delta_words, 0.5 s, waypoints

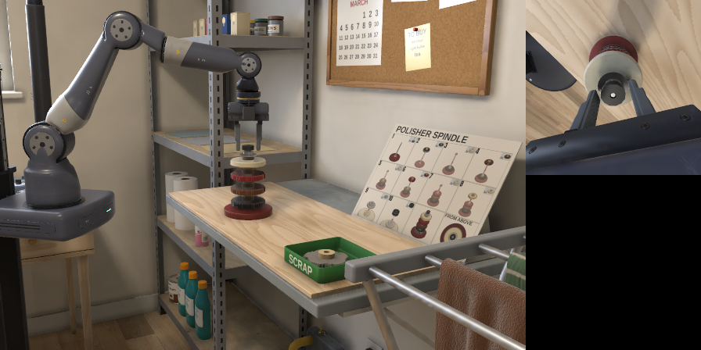R -41 228 1485, 0 100 0, 100 0 9, 45. Base. Camera 1277, 0 21 98, 100 0 0

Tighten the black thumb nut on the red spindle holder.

R left 10 up 33 near 1 ccw 2 open 49 B500500500
